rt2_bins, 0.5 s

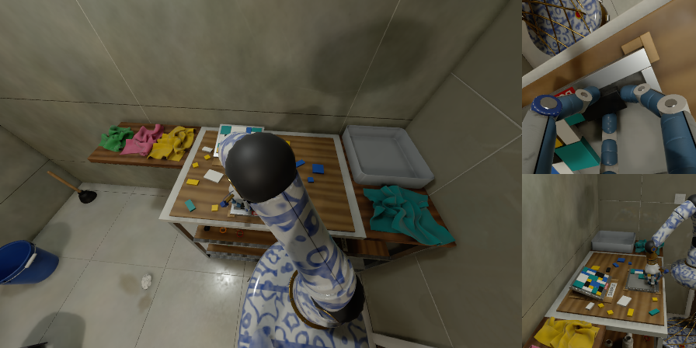R 342 263 43, -13 -8 -99, 84 53 -15, 28, tips 0 -20 148, 20 11 147, -20 12 148. Base. Head 6 53. Camera 14 159 704, 60 6 -80, 11 -99 0

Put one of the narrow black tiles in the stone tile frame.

0 128 127 127 128 128 128 232 128 125 129 128 128 128 126 131 129 128 128 128 128 128
